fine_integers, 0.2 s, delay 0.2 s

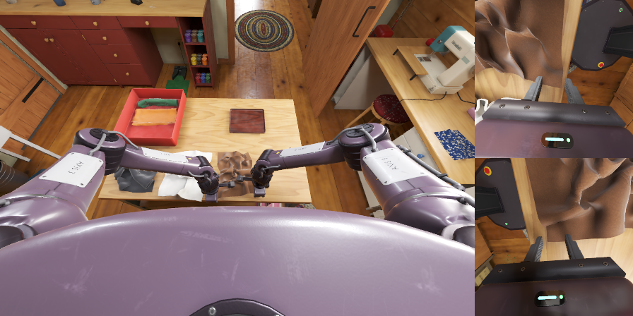R 346 -95 13, 1 1 -100, 100 1 1, 45. L 322 111 13, 3 0 -100, -100 -1 -3, 46. Base. Head 0 63. Camera 94 1 838, 46 0 -89, 0 -100 0
34555,-9531,1335,22151,22276,134,4497,32191,11081,1294,-22150,22030,-352,4609,0,0,0,-6,10995

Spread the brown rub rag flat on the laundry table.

34579,-10011,1151,22227,22152,13,4197,32215,11113,1188,-22195,22062,-275,4209,-6,-3,0,4,10993
